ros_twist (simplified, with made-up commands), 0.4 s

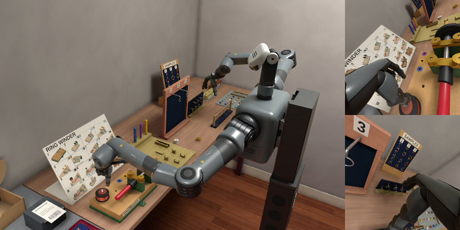R 501 -500 216, 1 1 -100, 86 -50 1, 96, tips 17 -11 122, 29 104 124, 6 105 125, -13 40 67. L 563 442 120, 0 -1 -100, -75 67 -1, 26, tips 17 -17 124, 26 -75 125, 6 -44 75, -13 -40 66. Base. Camera -242 1338 1069, 42 -78 -47, -87 -50 4

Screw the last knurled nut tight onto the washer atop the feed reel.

right_twist: {linear: {x: 0.000, y: 0.000, z: 0.000}, angular: {x: 0.00, y: 0.00, z: 0.00}}
right_gripper: {position: 0.096}
right_thumb: {thumb_x: 0.000, thumb_y: 0.000, thumb_z: 0.000}
right_index: {index_x: 0.000, index_y: 0.000, index_z: 0.000}
right_middle: {middle_x: 0.000, middle_y: 0.000, middle_z: 0.000}
right_ring: {ring_x: 0.000, ring_y: 0.000, ring_z: 0.000}
left_twist: {linear: {x: 0.006, y: -0.239, z: 0.009}, angular: {x: -0.01, y: 0.01, z: -0.11}}
left_gripper: {position: 0.026}
left_thumb: {thumb_x: 0.000, thumb_y: 0.000, thumb_z: 0.000}
left_index: {index_x: 0.000, index_y: 0.000, index_z: 0.000}
left_middle: {middle_x: 0.000, middle_y: 0.000, middle_z: 0.000}
left_ring: {ring_x: 0.000, ring_y: 0.000, ring_z: 0.000}
cmd_vel: {linear: {x: 0.000, y: 0.000}, angular: {z: 0.000}}
